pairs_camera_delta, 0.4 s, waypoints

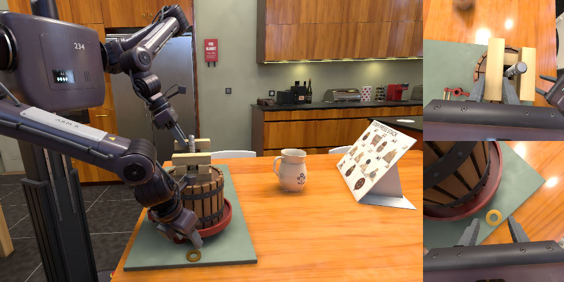R -60 259 606, 30 76 58, 81 12 -57, 54. L -92 3 751, 51 82 24, 5 25 -97, 31. Base. Camera 1265, -3 -97 -25

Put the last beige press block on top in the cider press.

R: rotation rx=-0.1 ry=+0.0 rz=+0.1 | L: position x=+0 y=+6 z=+0 rotation rx=+0.0 ry=+0.0 rz=-0.1 grip=-31 | base forward=+0 left=+0 turn_left=+0.0
